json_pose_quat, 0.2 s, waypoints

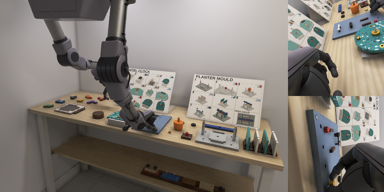R 268 -285 27, 40 -62 -67, 90 38 19, 4, tips 14 33 124, 21 59 126, 5 44 67, -12 42 59, -27 39 54. L 438 109 75, -19 -3 -98, -39 92 4, 14, tips 15 -26 108, 23 -66 109, 5 -44 74, -11 -40 66, -27 -38 59. Base. Camera -694 -642 511, 88 39 -28, 41 -91 2
{"right": {"position": [0.268, -0.285, 0.027], "rotation": [0.377, 0.536, 0.741, -0.147], "gripper": 0.004, "thumb": [0.014, 0.033, 0.124], "index": [0.021, 0.059, 0.126], "middle": [0.005, 0.044, 0.067], "ring": [-0.012, 0.042, 0.059], "little": [-0.027, 0.039, 0.054]}, "left": {"position": [0.438, 0.109, 0.075], "rotation": [0.097, 0.198, -0.975, -0.003], "gripper": 0.014, "thumb": [0.015, -0.026, 0.108], "index": [0.023, -0.066, 0.109], "middle": [0.005, -0.044, 0.074], "ring": [-0.011, -0.040, 0.066], "little": [-0.027, -0.038, 0.059]}, "base": [0.000, 0.000, 0.000]}

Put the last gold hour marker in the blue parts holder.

{"right": {"gripper": 0.013, "thumb": [0.015, 0.025, 0.124], "index": [0.022, 0.066, 0.126], "middle": [0.005, 0.044, 0.069], "ring": [-0.012, 0.041, 0.061], "little": [-0.027, 0.038, 0.056]}, "left": {"position": [0.437, 0.109, 0.075], "index": [0.022, -0.067, 0.109], "ring": [-0.012, -0.040, 0.066]}}
